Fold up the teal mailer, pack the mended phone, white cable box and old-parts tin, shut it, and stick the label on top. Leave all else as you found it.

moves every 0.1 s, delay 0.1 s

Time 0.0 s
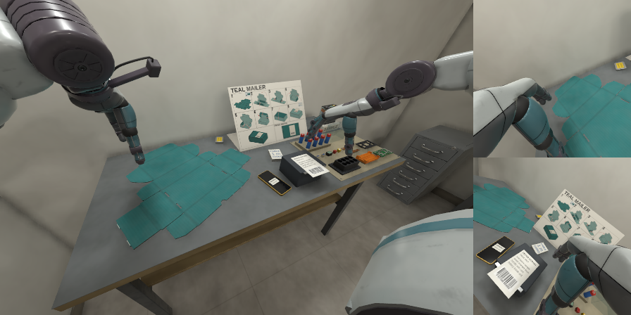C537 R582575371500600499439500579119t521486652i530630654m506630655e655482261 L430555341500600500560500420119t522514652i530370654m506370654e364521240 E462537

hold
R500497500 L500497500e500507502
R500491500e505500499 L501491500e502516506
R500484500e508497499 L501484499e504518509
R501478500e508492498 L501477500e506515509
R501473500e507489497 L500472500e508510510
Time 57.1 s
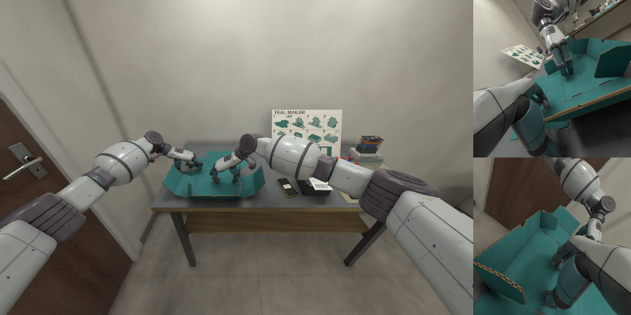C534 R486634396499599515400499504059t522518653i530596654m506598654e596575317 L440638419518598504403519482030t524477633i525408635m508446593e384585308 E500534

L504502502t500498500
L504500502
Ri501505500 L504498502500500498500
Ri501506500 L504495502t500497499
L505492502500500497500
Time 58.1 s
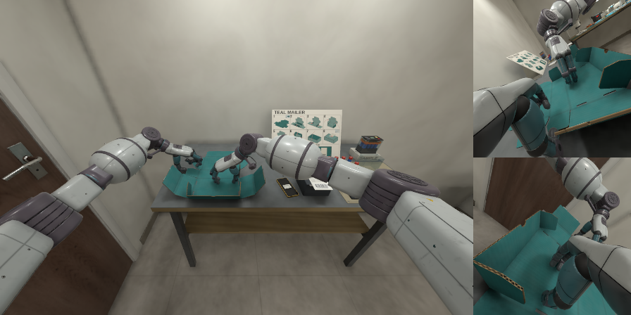C534 R487633396499599515400499504059t522518653i530597654m506598654e596575317 L441630419524597504405524482029t524477634i525408635m508446593e382583307 E500534

L524504502
Rt501500501i501507501 L528508502
L530511502t500501503
L531513503t500503505
Ri501505500 L529517503t500506506
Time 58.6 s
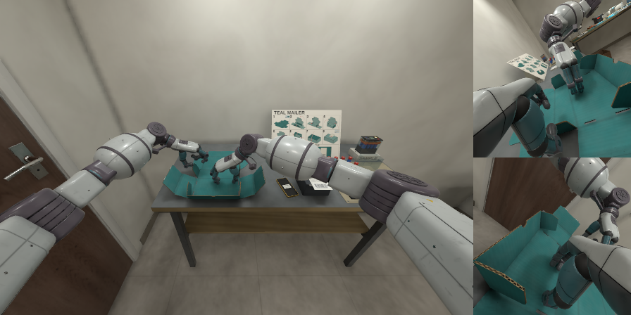C534 R486634397499599515400498504059t520519653i529599655m506598654e596576317 L451624419524597505405525482022t525469628i525408635m508446593e384582310 E500534

Rt502498500 L525518503t499510507
Rt502497500 L521518503t498513507
Rt502496500i501502499 L518519503t497515507e507507500
L513520502t497515506
Rt502496501i500501500 L508520503500499499500t497516505
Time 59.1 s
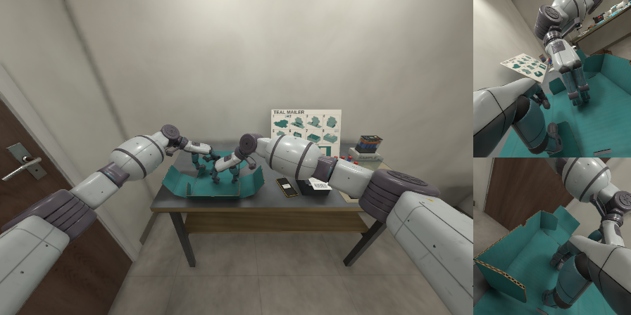C534 R486633396499599515400498504059t521520653i530600655m506598654e595575317 L465628418525597505405525482022t525469632i525408635m508446593e389585311 E500534

L504519503t497516504
Rt502496501i500500501 L501516502t497516503
Ri500500501 L499510502t498512501
L501505502t500504499
Ri500502500
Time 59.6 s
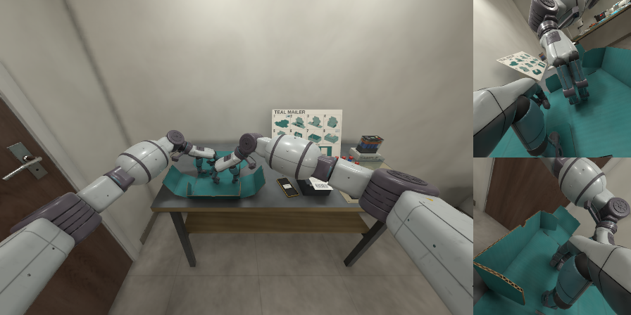C534 R486633396499599515400499504061t521517654i530598655m506598654e596575317 L469633418525597505405526482037t522484636i525408635m508446593e392588311 E500534

Lt501498499
Rt502498500 Lt502496499
Rt502498500 Lt503496499
R503513502 L498502502t502493498i500501500
R504504502499501501500t502499500i499501500 L491492505499500502500t500490499i500505501
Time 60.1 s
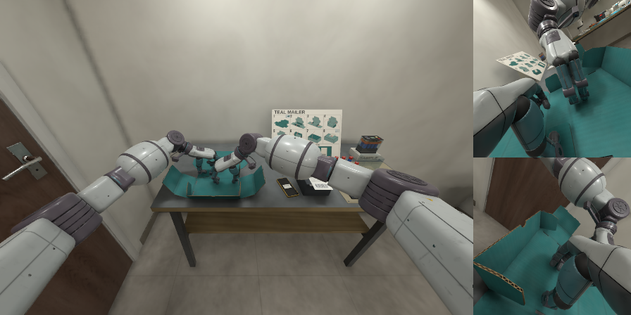C534 R486633396499599515400498504061t521517653i530598654m506598654e596575317 L469634418525597505405526482035t524482634i525408635m508446593e392588311 E500534

R503495502499503501500e506494499 L483483507499500505500t500491499
R500492494499508502500 L479484506500501508500i501505500
R496493484499512502500t499500500i500499500 L480491502500501511500i501505500
R494499478499514502500t499501500 L482496500500501512500t500498500i501505500
R494500480498514503500i500499500 L483499500499501512500t500497500i500505500
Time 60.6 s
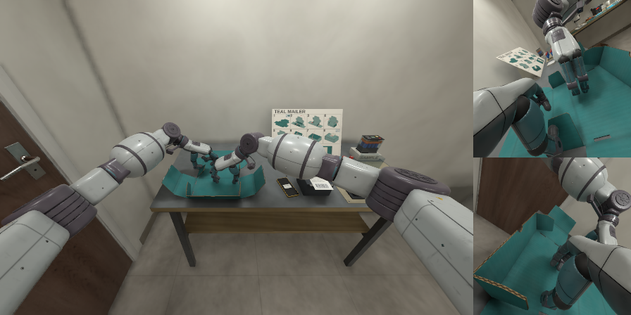C534 R486631392499599513401497514062t523516653i529599654m506598654e600573315 L460628420515599504403515482022t524472633i526415635m508446593e390581311 E500534

R496507488498509502500t499501500 L483502500499500512500t500496500i500505500e496484503
R499512496 L483502500500500512500t500496500i501505500
R500514500 L483501500500501513500t500496500i501505500
R500515500 L485502499500501512500t500496500i501505500
R501516500 L491501501t500496500i500505500
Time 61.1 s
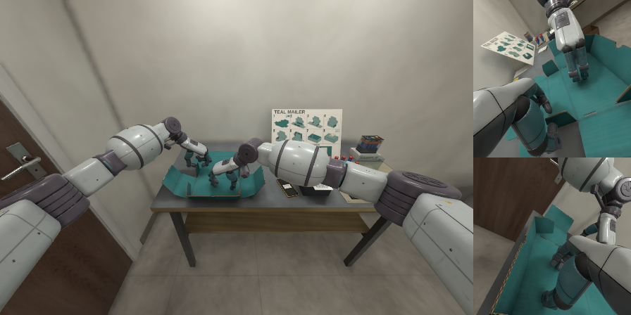C534 R484633387499599511404496528061t521517653i529599654m506598654e603574313 L450629420492600505402493483012t524467633i527422636m508446593e388574314 E500534

L497502502499500502500t500496500i500505500
R501515502t502501501 L500503502499500501500t500496500i501505500
Lt500496500i501505500
Rt502502501 Lt500496500i501505500
L500502502t500496500i500505500
